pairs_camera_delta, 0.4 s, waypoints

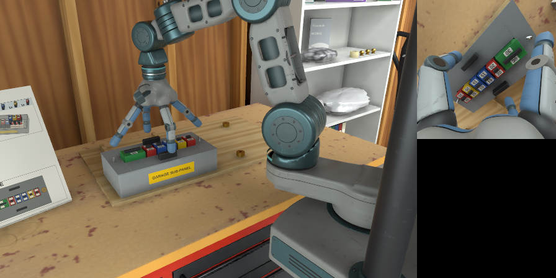R -134 -7 945, 1 92 39, -52 -33 79, 136, tips 0 -78 158, 119 0 142, 0 77 158, -122 0 140. Base. Camera 476, -1 -92 -39

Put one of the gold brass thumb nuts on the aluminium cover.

position x=+0 y=-18 z=-9 rotation rx=-0.1 ry=+0.1 rz=-0.1 grip=+1 thumb thumb_x=+0 thumb_y=+1 thumb_z=+0 index index_x=+4 index_y=+0 index_z=-4 middle middle_x=+0 middle_y=+1 middle_z=+0 ring ring_x=-2 ring_y=+0 ring_z=-2 | base forward=+0 left=+0 turn_left=+0.0
